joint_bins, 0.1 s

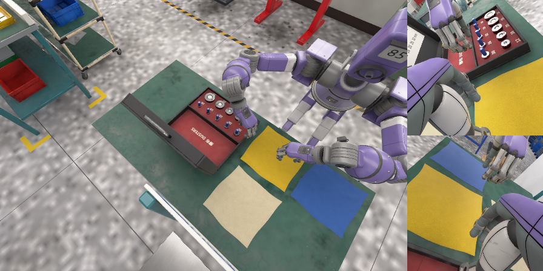R joints 129 54 -70 79 117 -89 -50, 558 -239 143, 0 0 -100, 17 99 0, 40, tips 15 19 124, 21 74 125, 4 75 125, -12 75 122. L joints 128 24 -68 82 102 -79 -20, 557 -19 153, 0 0 -100, -18 98 0, 40, tips 15 -19 125, 21 -74 126, 4 -74 125, -12 -75 122. Torso joints 265. Base. Camera 1001 -98 919, -33 -30 -89, -66 76 -1

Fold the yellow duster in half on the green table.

128 129 128 128 128 128 128 108 128 128 128 128 128 128 128 128 128 128 128 128 128 128 128 128 128 128 129 107 128 128 128 128 128 128 128 128 128 128 128 128 128 128 137 128
